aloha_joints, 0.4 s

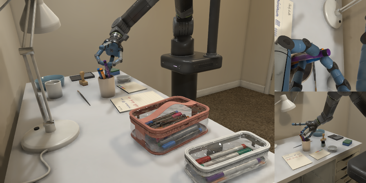R joints -58 41 -62 118 -65 -59 139, 581 192 155, 57 58 -58, 79 -59 18, 9, tips 0 -13 132, 101 0 140, -1 12 132, -57 0 154. Camera 807 1006 329, -39 -86 -34, -90 43 -6
[-1.018, 0.721, -1.077, 2.057, -1.130, -1.034, 2.427, 0.06, 0.000, -0.013, 0.132, 0.101, 0.000, 0.140, -0.001, 0.012, 0.132, -0.057, 0.000, 0.154]

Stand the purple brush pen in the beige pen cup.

[-0.998, 0.747, -1.051, 2.070, -1.091, -1.048, 2.388, 0.00, 0.000, -0.010, 0.130, 0.101, 0.000, 0.140, 0.000, 0.008, 0.130, -0.054, -0.001, 0.154]
